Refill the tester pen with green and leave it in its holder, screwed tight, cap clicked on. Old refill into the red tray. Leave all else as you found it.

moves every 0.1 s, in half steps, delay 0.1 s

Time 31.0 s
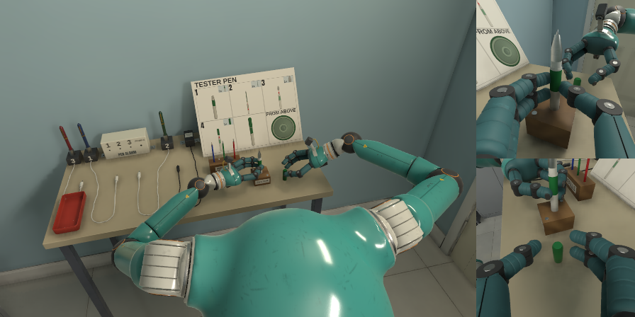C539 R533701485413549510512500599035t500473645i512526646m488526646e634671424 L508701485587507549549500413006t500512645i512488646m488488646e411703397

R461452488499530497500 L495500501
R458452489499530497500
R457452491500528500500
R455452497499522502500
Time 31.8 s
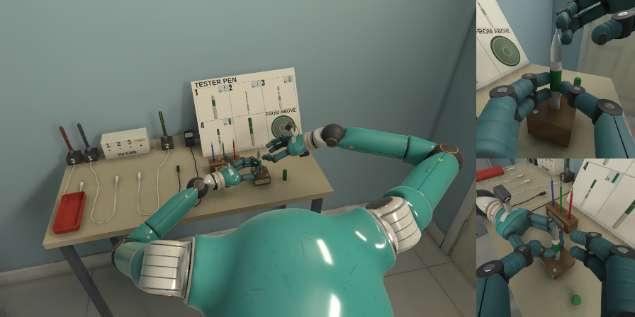C539 R517682484421550537542500591035t500473645i512526646m488526646e631657431 L508701485587507548548500413006t500512645i512488646m488488646e411703397

hold
hold
hold
R495506501505500512500t500505500i500496501m500496501e506508494
R489512503509500524500
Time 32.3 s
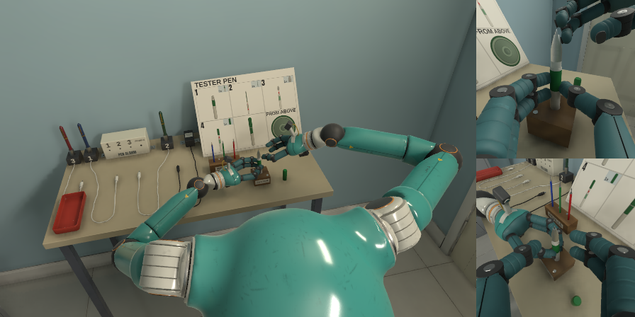C539 R517682484420546538542500591034t500474645i512525646m488525646e631658430 L508701485587507548549500413006t500512645i512488646m488488646e411703397

R489514503511500528500t500505500i500496500m500496500
R489510503513500529500t500505500i500494500m500494500
R489510503511500528500t500505500i500494500m500494500
R488510505510500522500t500505500i500495500m500495500
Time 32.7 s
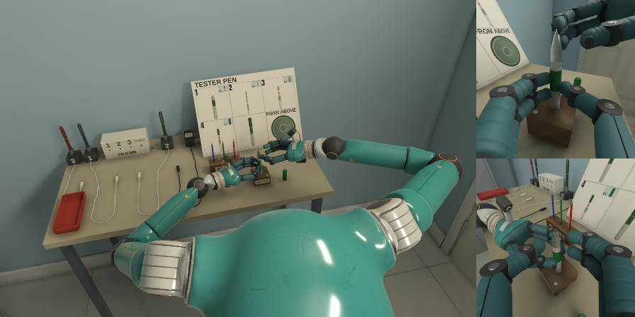C539 R515684485413528540542500591023t500480645i512520647m488520647e632668427 L508701485587507548549500413006t500512645i512488646m488488646e411703397

R484508507506500513500t500505500i500494500m500494500
R480506509503500507500t500505500i500494500m500494500
R485502505t500505500i500494500m500494500
Rt500505500i500494500m500494500
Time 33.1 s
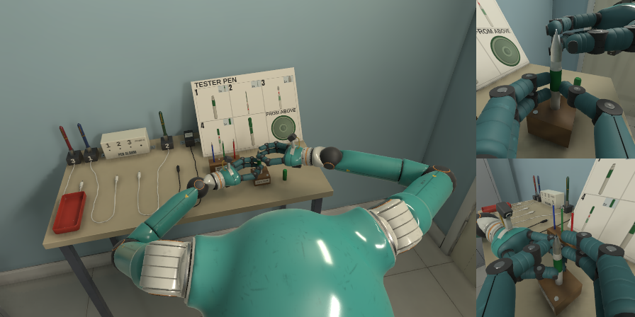C539 R511686486411518541542500591010t500486645i512513647m488513647e629675428 L508701485587507548549500413006t500512645i512488646m488488646e411703397

Rt500505500i500494500m500499500
Rt500505500i500494500m500500499
Rt500506497i500494497m500492497
Rt500520488i500484491m500480491
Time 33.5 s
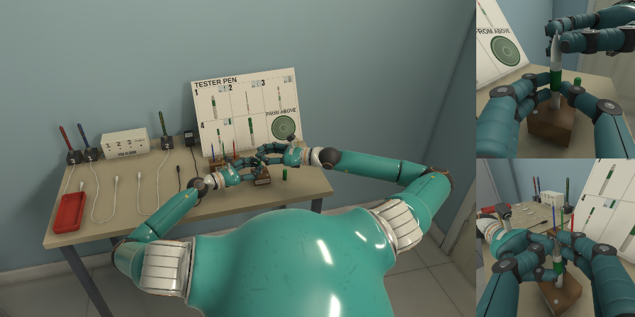C539 R511685486411518541542500591004t500490646i512509648m488513647e629675428 L508701485587507548549500413006t500512645i512488646m488488646e411703397

Rt500531478i500474484m500470485
Rt500532476i500473483m500469482 Lt500467479i500530483
Rt500526482i500478487m500474486
Rt500527481i500478486m500473485
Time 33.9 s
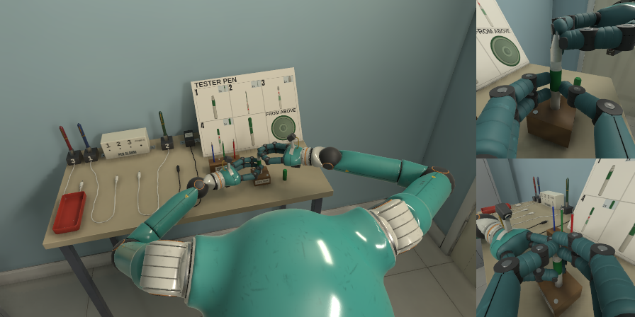C539 R512685486411518541542500591000t500496642i512504645m488509646e630675427 L508701485587507548549500413006t500512645i512488646m488488646e411703397

Rt500527480i500477486
Rt500528479i500476485m500472484
R492504498500496500500
R482506491500488500500
R484508493498486499500
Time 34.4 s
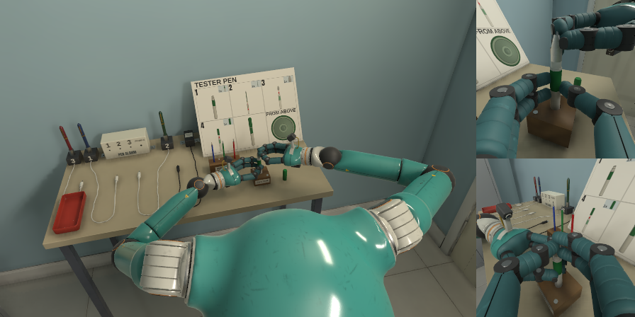C539 R512685486409517538538499592000t500496642i512504645m488509646e630669429 L508701485587507548549500413006t500512645i512488646m488488646e411703397

R491506499497490501500
R489508503497490501500
R492508502498488499500e468404530
R498506503498484499500e460412528
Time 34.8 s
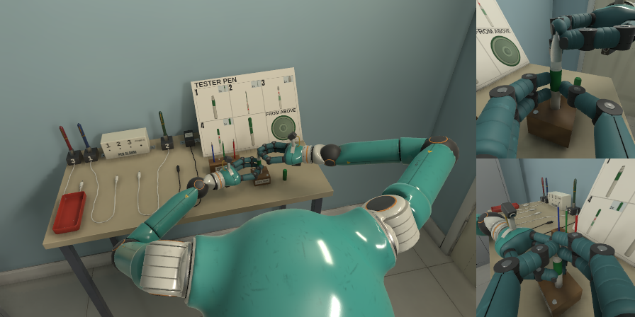C539 R512685486406516531531500595000t500496642i512504645m488509645e626647435 L507701485587507549549500413006t500512645i512488646m488489646e411703397

R497506505498476499500
R497506505499468497500
R498506503498466496500
R497506505498466496500
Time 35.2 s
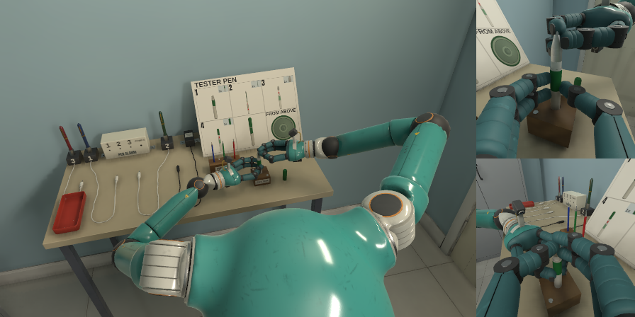C539 R512685487402516509509500600000t500496642i512504645m488509645e618635440 L507701485587507549549500413006t500512645i512488646m488489646e412703397

R497506505499466497500
R498508503499466497500
R496508502499468497500e446500528
R495508504499468497500
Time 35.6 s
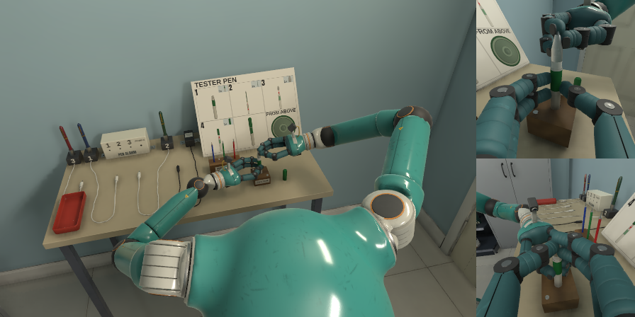C539 R512685487402517488488500599000t500496642i512504645m488509645e607634446 L507701485587507549549500413006t500512645i512488646m488489646e411703397

R495508504501466498500
R496508502501474498500
R497508501499488497500
hold
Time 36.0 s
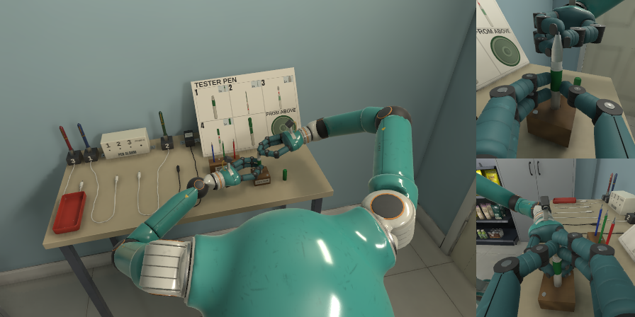C539 R512685488406517471471500596000t500496642i512504645m488509645e599637450 L507701485587507548549500413006t500512645i512488646m488489646e411703397

hold
Rt500527480i500477486m500472485 Lt500468480i500527485m500529483
Rt500519488i500485491m500481490 Lt500473485i500523488m500525486
Rt500499499i500502499m500497498 Lt500478489i500520491m500521489
Rt500485503i500515502m500510501 Lt500480491i500518492m500519491
Rt500482504i500517502m500512502 Lt500482492i500516493m500517492
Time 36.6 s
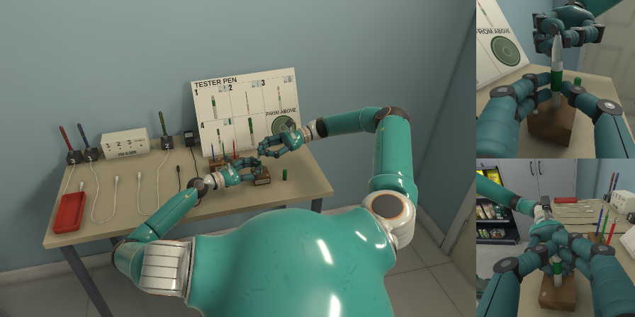C539 R512685488406517471471500596000t500493642i512507645m488511645e599637450 L507701485587507548549500413007t500513646i512489646m488489646e411703397

Rt500482504i500517502m500512502 Lt500483493i500514494m500515493
R498500499t500492502i500508501m500506501 Li500513494m500514493
Rt500499500i500502500m500501500 Lt500484493m500513494
Ri500499500 Li500512495
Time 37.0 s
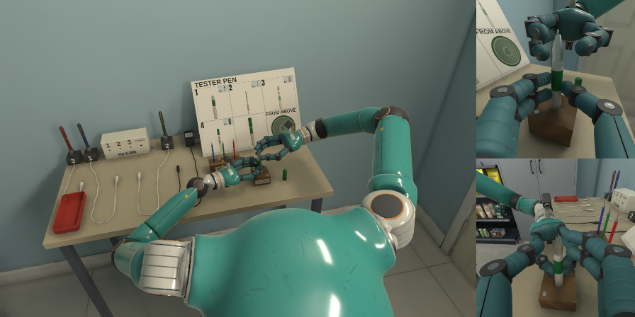C539 R511686487406517471470500596026t500478646i512521647m488521647e599637450 L507701485587507549549500413008t500514646i512488646m488489646e411703397

Ri500498500 Lm500512494
R500500500500502500500 Lt500485493i500511495
R501498498499514495500
R500496496497528489500 Lm500511495
R501494494497534486500 L501500498
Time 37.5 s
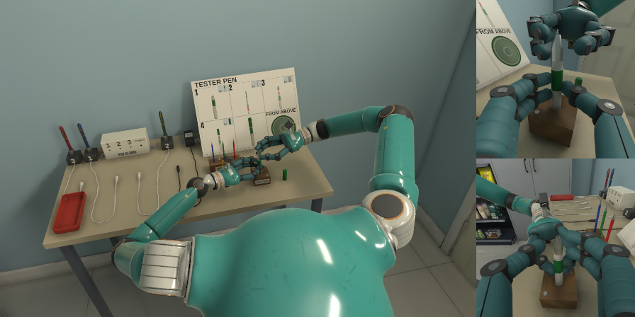C539 R511685487404521481481503598025t500478646i512520647m488520647e604633447 L507701485587507549549500413008t500514646i512489646m488489646e411703397

R501494494498534485500 L504500498t500485494
R500496496498536485500 L504500498
R500496496497536486500
R500496496497534486500
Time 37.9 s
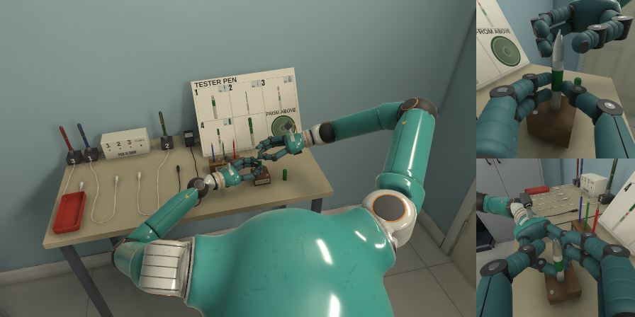C539 R511685487405531506508506599025t500478646i512520647m488520647e613626441 L508701485587507549549500413008t500514646i512489646m488489646e411703397

R499494495498534485500
R498496496498536485500
R498496496497536486500 Lt500484493i500510496
R499498495497534486500
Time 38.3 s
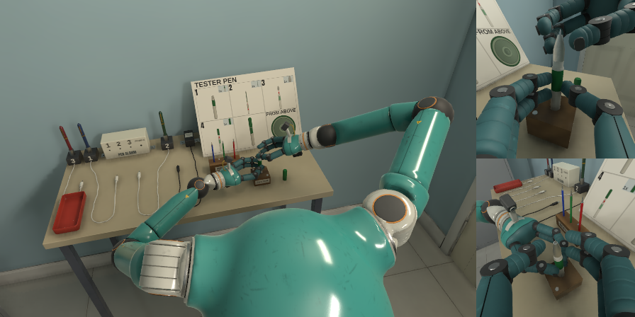C539 R511684486414542529535506593025t500478646i512520647m488520647e619625436 L508701485587507549549500413008t500514646i512489646m488489646e411703397

R499498495496534484500
R499496497496536484500
R498494499497536486500
R498496499497534486500
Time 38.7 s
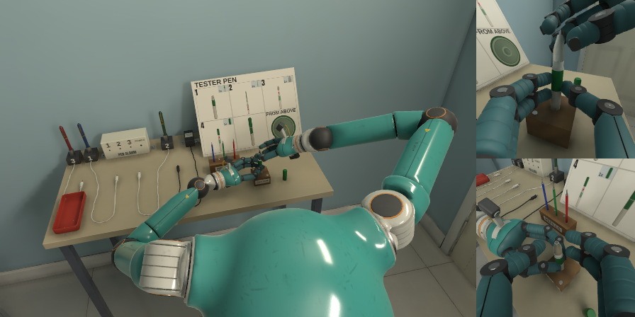C539 R511683486432553550561504579025t500478646i512520647m488520647e621633437 L508701485587507549549500413008t500514646i512489646m488489646e411703397

R498496499498530485500
R500496500495516481500
R499500502491502476500
R500502504487492471500
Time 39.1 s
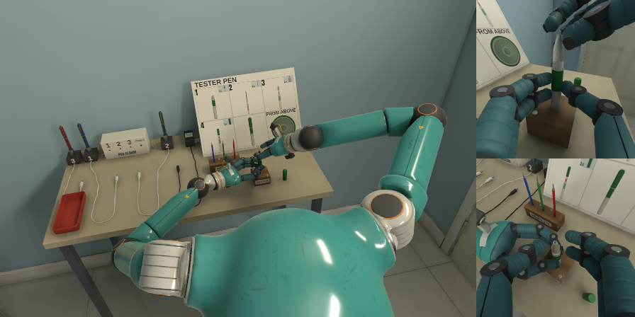C539 R511683486445563554569498573025t500478646i512520647m488520647e615628440 L508701485587507549549500413008t500514646i512489646m488489646e411703397

R500500504485484470500
R500500504485482470500
R498500503484482472500
R498500503484482472500
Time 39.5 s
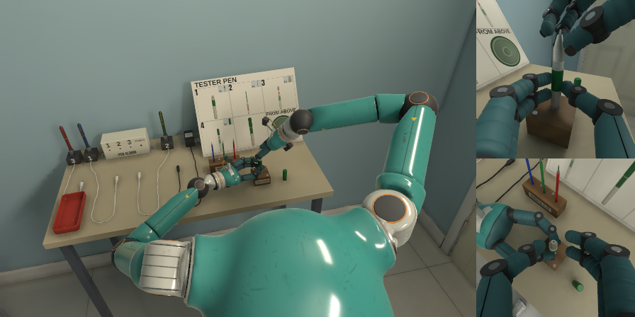C539 R511683486455580539558493581025t500478646i512520647m488520647e607621442 L508701485587507549549500413008t500514646i512489646m488489646e411703397

R498500503484480472500e455482513
R496502502484480472500
R496502502485480470500
R496500502485480470500
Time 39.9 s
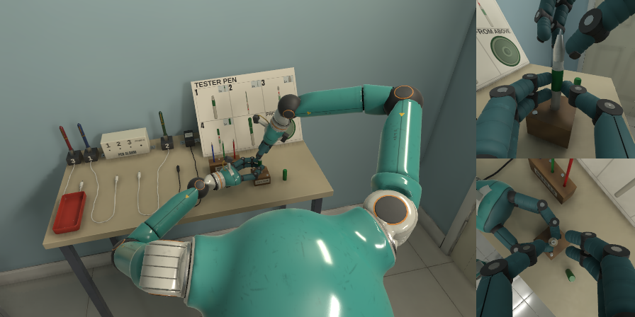C539 R511684486471593521541493591025t500478646i512520647m488520647e597618445 L508701485587507549549500413008t500514646i512489646m488489646e411703397

R496500502485480470500 Li500509497m500510496
R496502502485482470500
R495502504484482472500
R497502505484482472500
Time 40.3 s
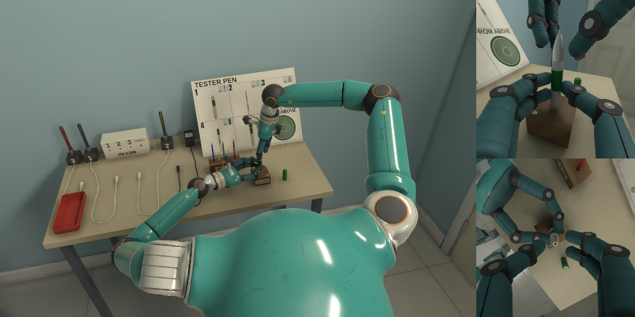C539 R511684486487599507528497596025t500478646i512520647m488520647e584619449 L508701485587507549549500413008t500514646i512488646m488488646e411703397

R498504503486482473500
R497502501491488483500
hold
hold
